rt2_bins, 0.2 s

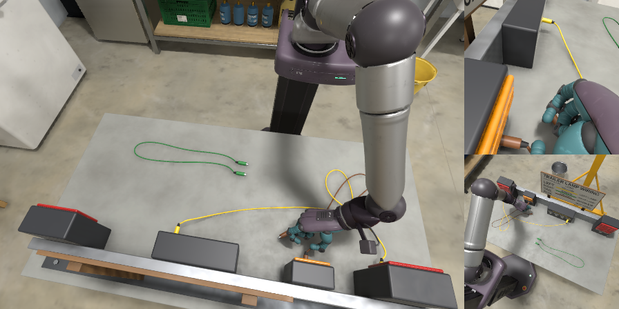R 610 44 57, 43 -8 -90, -18 -98 0, 12, tips 18 28 106, 17 67 108, 7 43 74, -10 40 66, -22 39 58. Base. Camera 753 -103 772, -47 -12 -87, -19 98 -3

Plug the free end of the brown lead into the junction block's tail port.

0 116 122 123 126 118 83 222 128 128 128 128 128 128 128 128 128 128 128 128 128 128 128 128 128 128
